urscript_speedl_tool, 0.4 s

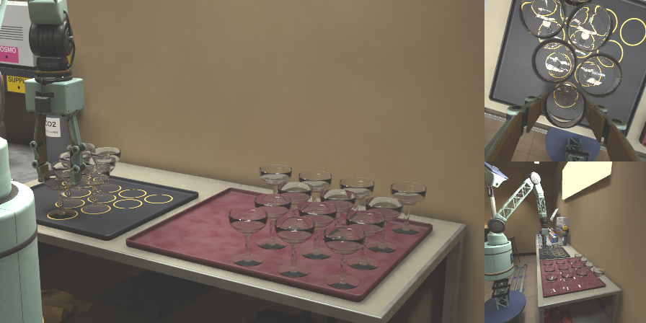R -455 566 1898, 0 100 0, 93 0 -37, 83. Base. Camera 1459, 0 27 96, 100 -1 0

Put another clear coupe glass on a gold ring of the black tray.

speedl(in_tool([0.000, 0.000, 0.007, 0.00, -0.01, 0.00]), a=5)
rq_move(101)
set_base([0.000, 0.000, 0.000])
